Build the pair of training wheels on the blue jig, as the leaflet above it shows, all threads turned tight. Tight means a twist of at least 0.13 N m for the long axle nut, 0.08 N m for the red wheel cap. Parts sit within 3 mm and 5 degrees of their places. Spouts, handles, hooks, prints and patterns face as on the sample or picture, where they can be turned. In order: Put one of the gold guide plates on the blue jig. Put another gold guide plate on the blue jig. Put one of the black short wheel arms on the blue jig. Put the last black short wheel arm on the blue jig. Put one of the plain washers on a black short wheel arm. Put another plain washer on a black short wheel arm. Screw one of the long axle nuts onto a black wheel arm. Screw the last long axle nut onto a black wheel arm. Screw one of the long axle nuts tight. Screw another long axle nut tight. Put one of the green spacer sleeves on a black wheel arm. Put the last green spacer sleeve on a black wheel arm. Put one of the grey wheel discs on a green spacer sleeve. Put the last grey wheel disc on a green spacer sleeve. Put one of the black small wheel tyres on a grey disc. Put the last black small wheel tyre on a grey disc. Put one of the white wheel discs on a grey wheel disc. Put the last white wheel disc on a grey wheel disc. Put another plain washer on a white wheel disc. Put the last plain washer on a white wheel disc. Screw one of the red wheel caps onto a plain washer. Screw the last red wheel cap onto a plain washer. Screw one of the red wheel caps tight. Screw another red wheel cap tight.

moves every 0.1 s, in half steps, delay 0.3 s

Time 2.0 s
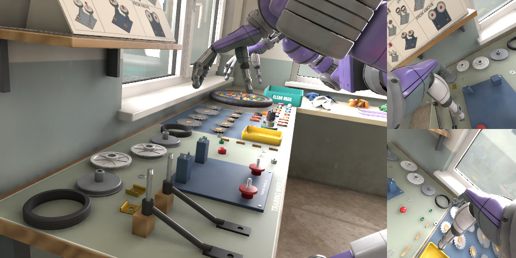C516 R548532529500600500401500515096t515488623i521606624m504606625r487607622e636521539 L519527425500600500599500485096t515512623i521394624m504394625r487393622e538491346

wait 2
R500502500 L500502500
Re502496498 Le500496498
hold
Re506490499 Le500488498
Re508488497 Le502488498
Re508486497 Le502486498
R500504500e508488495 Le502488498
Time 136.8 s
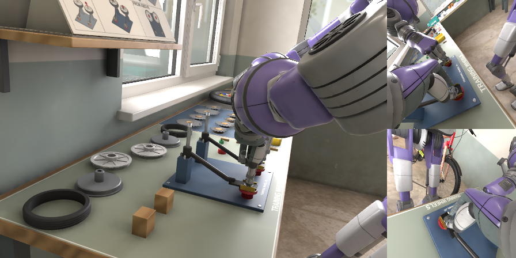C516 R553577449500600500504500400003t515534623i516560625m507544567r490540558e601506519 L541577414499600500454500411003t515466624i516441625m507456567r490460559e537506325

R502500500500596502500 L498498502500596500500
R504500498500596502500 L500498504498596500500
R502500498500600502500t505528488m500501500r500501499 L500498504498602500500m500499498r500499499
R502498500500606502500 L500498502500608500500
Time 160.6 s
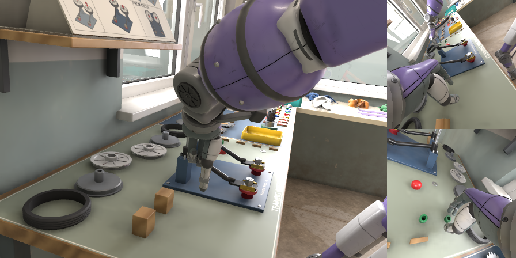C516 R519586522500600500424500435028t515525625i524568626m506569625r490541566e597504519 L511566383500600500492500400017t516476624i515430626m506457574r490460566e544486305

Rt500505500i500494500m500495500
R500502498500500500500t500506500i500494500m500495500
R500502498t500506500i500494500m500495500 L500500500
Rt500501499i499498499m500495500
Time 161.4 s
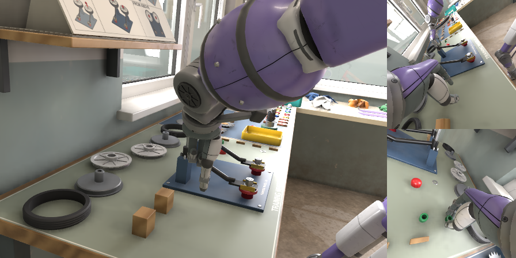C516 R519587522500600500424500435012t515531625i524558626m506557626r490541566e597505518 L511566383500600500492500400017t516476624i515430626m506457574r490460566e544486305

R502490500t501517496i499492498m500497497r500500497
R500478500t501515496
R498474500i498491497m499495497r500500497
R500478500m499494497r500500497e505482510
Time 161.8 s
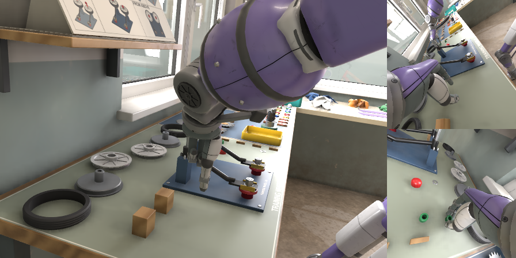C516 R519587522500600500424500435010t515532625i524558626m506556625r490541565e597506518 L511566383500600500492500400017t516476624i515430626m506457574r490460566e544486305

R500486500
Rm500495498r500501497
hold
hold
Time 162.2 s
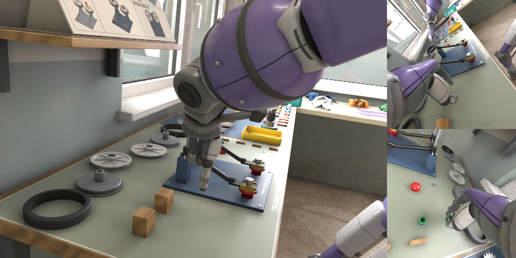C516 R519582522500600500424500435009t515533625i524558626m506556625r490541561e598503521 L511566383500600500492500400017t516476624i515430626m506457574r490460566e544486305

R497480488r500501497
R495460469
R491444447
R488436429
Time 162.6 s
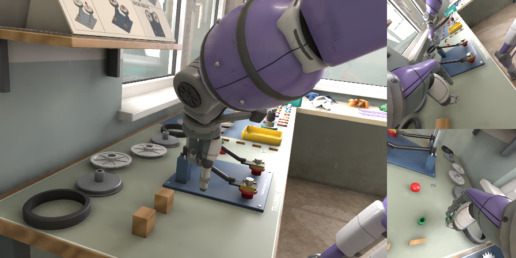C516 R519581521500600500424500435009t515534625i524558626m506556625r490542558e599501521 L511566383500600500492500400017t516476624i515430626m506457574r490460566e544486305

R485436418
R485440412
R484440408
R484442408e480480504
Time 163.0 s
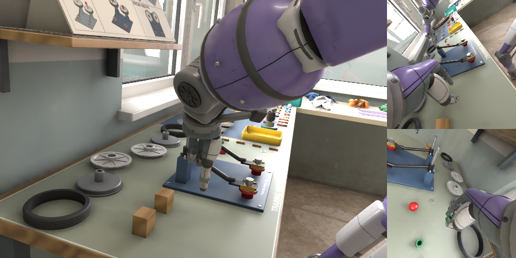C516 R517568507500600501424500435009t515534625i524558626m506556625r490542556e603495526 L511566383500600500492500400017t516476624i515430626m506457574r490460566e544486305

R484448408
R482452406
R482454402496498500500
R482456402
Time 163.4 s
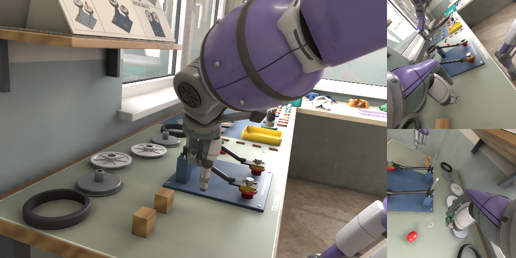C516 R514555487500600501424500435009t515534625i524558626m506556625r490542556e599492526 L511566383500600500492500400017t516476624i515430626m506457574r490460566e544486305

R481460400
R481464398e440502471
R481470396
R481478398
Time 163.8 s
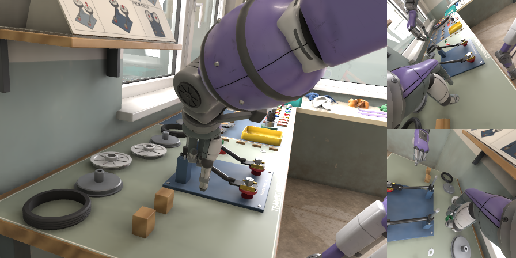C516 R510547469500600499424499435009t515534625i524558626m506556625r490542556e593492524 L511566383500600500492500400017t516476624i515430626m506457574r490460566e544486305

R481488396
R479494398
R481508412
R486520431
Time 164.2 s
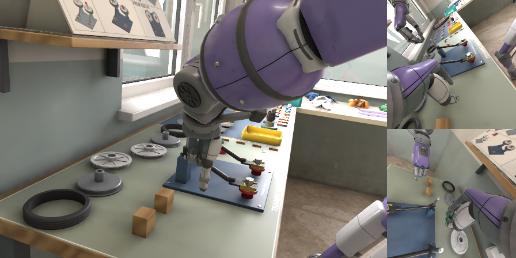C516 R506541443500600499424499435009t515534625i524558626m506556625r490542556e576495513 L511566383500600500492500400017t516476624i515430626m506457574r490460566e544486305

R492526457e478512470
R496524482500500500500
R499514494
hold
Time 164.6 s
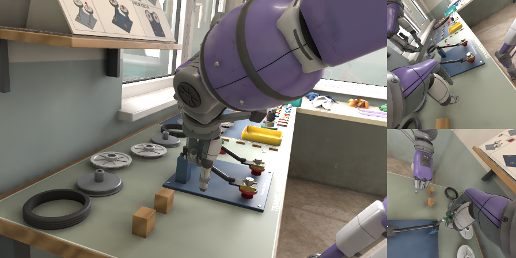C516 R503544428500600499424500435009t515534625i524558626m506556625r490542556e568498503 L511566383500600500492500400017t516476624i515430626m506457574r490460566e544486305

hold
R502504502498500500500
R500508504496500498500
R500510504
R500510502
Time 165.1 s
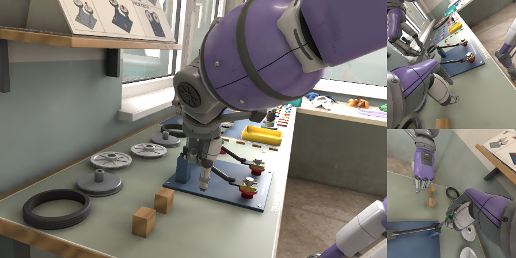C516 R503546427500600499424500435009t515534625i524558626m506556625r490542556e567499502 L511566383500600500492500400017t516476624i515430626m506457574r490460566e544486305

R500510500
R500508500
R500506500
hold
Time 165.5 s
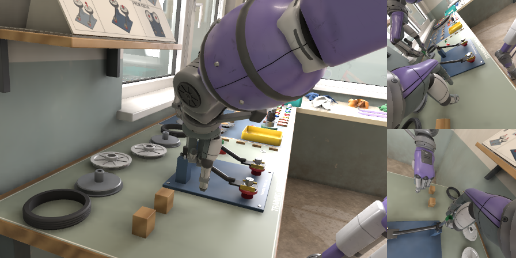C516 R503548427501600498424499435009t515534625i524558626m506556625r490542556e568500502 L511566383500600500492500400017t516476624i515430626m506457574r490460566e544486305

hold
hold
R500518500498500500500
R500536500
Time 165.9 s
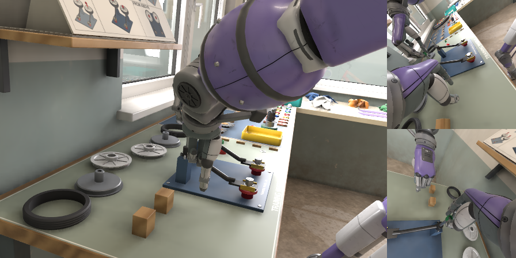C516 R503549427501600498424499435009t515534625i524558626m506556625r490542556e568500502 L511566383500600500492500400017t516476624i515430626m506457574r490460566e544486305

R502550500
R500552500
R500544498
R500532500
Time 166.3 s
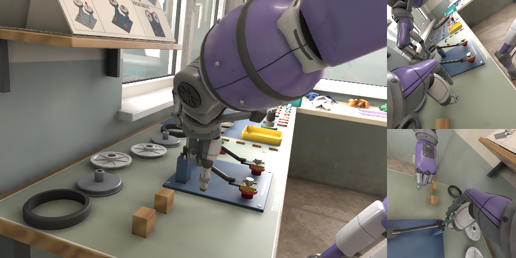C516 R503556427501600497424499435009t515534625i524558626m506556625r490542556e570504501 L511566383500600500492500400017t516476624i515430626m506457574r490460566e544486305

R500518500
hold
hold
R500502500500502500500t501510498i498493498m500497499r500501500
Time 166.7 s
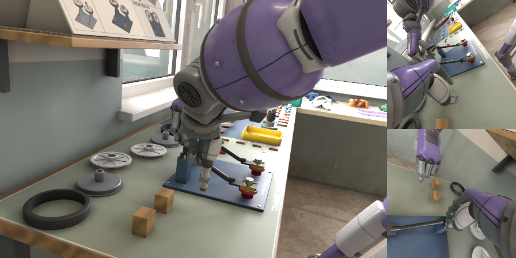C516 R503563427501600497424499435009t515533625i524557626m506556625r490542556e571506499 L511566383500600500492500400017t516476624i515430626m506457574r490460566e544486305

Rt500503499i499498499m500499499r500501500
Rt500499500i500501500m500501500r500499500
R500500500i500501500m500501500r500499500
R500484500t500499500i500502500m500502500
R500460500t500498500i500502500m500503500
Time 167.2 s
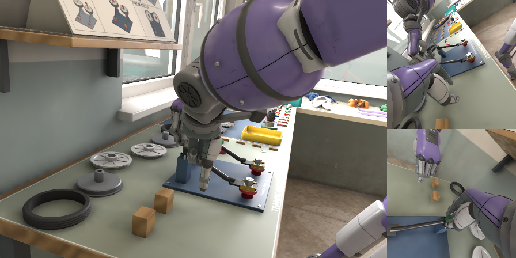C516 R503563427501600497424498435010t514532625i524558626m506557625r490543556e571507499 L511566383500600500492500400017t516476624i515430626m506457574r490460566e544486305

R502432504t500495499i500507499m500507500r500500502
R503408510t501490499i500511499m500512500r500499505e490454527
R508402527t501490500i500512500m500512501r500499505
R514408545t500494500m500508500r500499506
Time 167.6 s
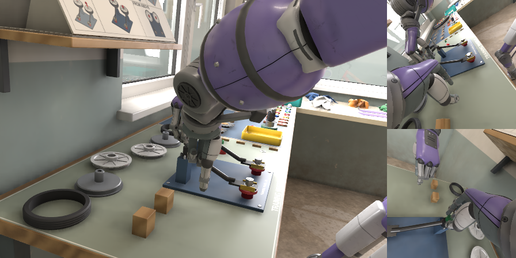C516 R503559427501600497424499435014t514531625i524560626m506559625r490542556e571505500 L511566383500600500492500400017t516476624i515430626m506457574r490460566e544486305

R524434570t500498500i499503500r500499505
R530464591502498500500
R534496599r500500502
R535516601
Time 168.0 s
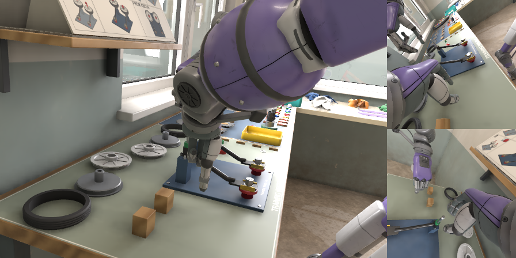C516 R504539433501600497424498436037t515521624i524573626m506572625r490541562e571496507 L511566383500600500492500400017t516476624i515430626m506457574r490460566e544486305

R536530599e578486547
R534538595e573486538
R534544595502500500500e569490532
R536546593
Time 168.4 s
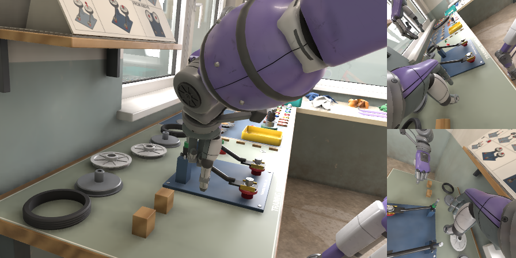C516 R512537457500600497424499435037t515521624i523573625m506573625r490540566e589490523 L511566383500600500492500400017t516476624i515430626m506457574r490460566e544486305

R536546591
R534550591
R534554589502500498500
R535554587
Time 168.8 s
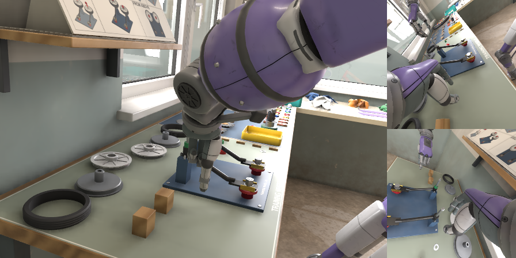C516 R520546477500600498424499435037t515521624i523573625m506573625r490541566e604489529 L511566383500600500492500400017t516476624i515430626m506457574r490460566e544486305

R535560587502500500500
R533562583
R533568579
R528572569502500500500
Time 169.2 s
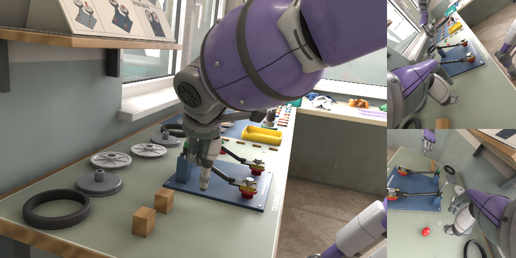C516 R526557494501600499424500435037t515521624i523573625m506573625r490541566e611488530 L511566383500600500492500400017t516476624i515430626m506457574r490460566e544486305

R522574552e497524490
R515568535
R506550519
R503536506
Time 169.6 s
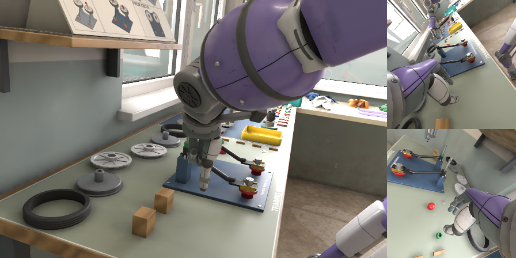C516 R533571511500600499424500435037t515521624i523573625m506573625r490541566e616492529 L511566383500600500492500400017t516476624i515430626m506457574r490460566e544486305

R500518500
hold
hold
hold
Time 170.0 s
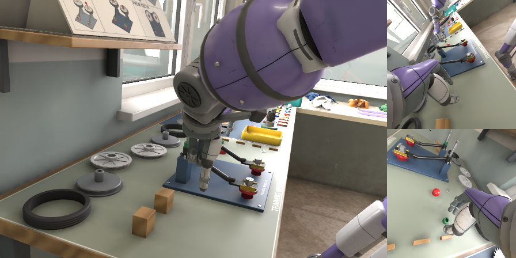C516 R535583516500600499424500435038t515521624i523573625m506573625r490541566e614497527 L511566383500600500492500400017t516476624i515430626m506457574r490460566e544486305

R500510500t500505500i500495500m500496500
R500518500
R498520500i500495500m500496500
R498516500t500504500i500495500m500496500
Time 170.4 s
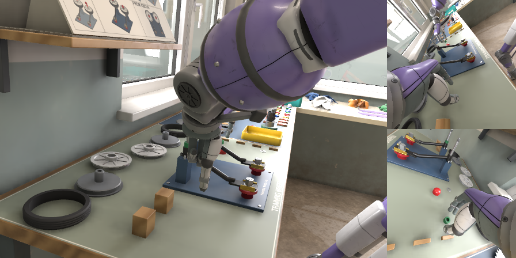C516 R535584516500600500424500435037t515521624i523573625m506573625r490541566e614498527 L511566383500600500492500400017t516476624i515430626m506457574r490460566e544486305

R500510500i500495500m500496500
Rt500504500i500495500m500496500
Rt500504500i500495500m500496500
Rt500504500i500495500m500496500
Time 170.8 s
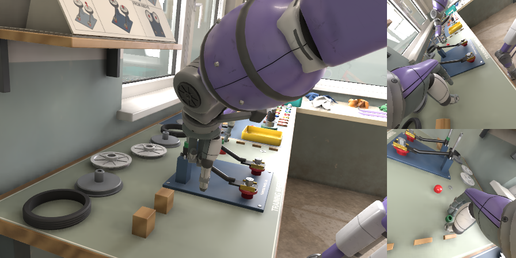C516 R535587516500600500424500435024t515527624i523565626m506566625r490541566e612500525 L511566383500600500492500400017t516476624i515430626m506457574r490460566e544486305

Rt500505500i500494500m500496500
Rt500505500i500494500m500496500
Rt500505500i500494500m500496501
Rt500500499i500499499m500496500
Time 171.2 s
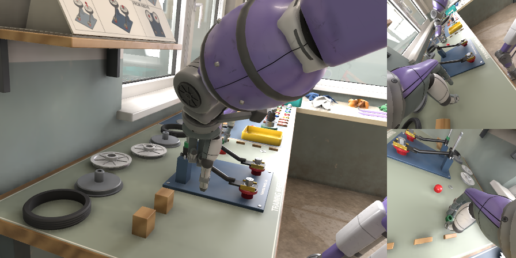C516 R535587516500600500424500435016t515530625i523560626m506562625r490541566e612500525 L511566383500600500492500400017t516476624i515430626m506457574r490460566e544486305

Rt500500499m500495500
R502500500t500504499i500496499m500499499
R502490500t501510498i499493499m500499499r500500499
R500478500t501514497i499492498m500497498r500500497
